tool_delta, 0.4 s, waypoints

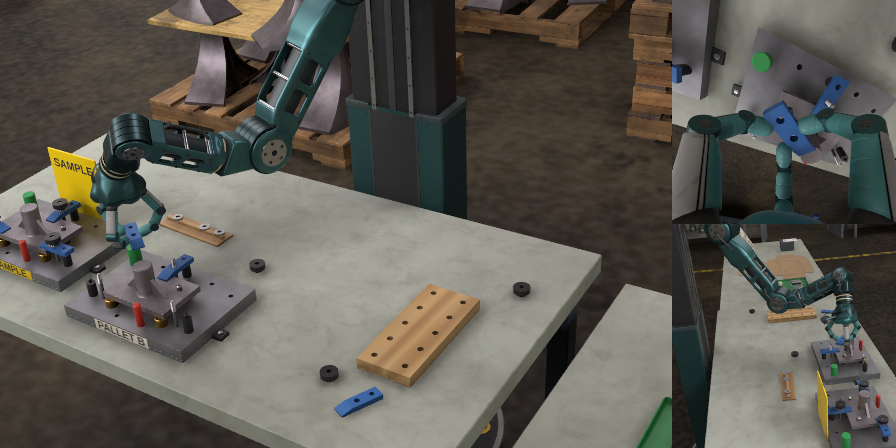R -457 953 1558, 1 100 0, 76 0 -64, 29, tips 0 -22 135, 23 13 136, -18 10 135. Base. Camera 1080, -4 52 85, 100 8 0

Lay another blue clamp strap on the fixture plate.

R426473507501499431485t500503498i490492494m504500499 B500500500
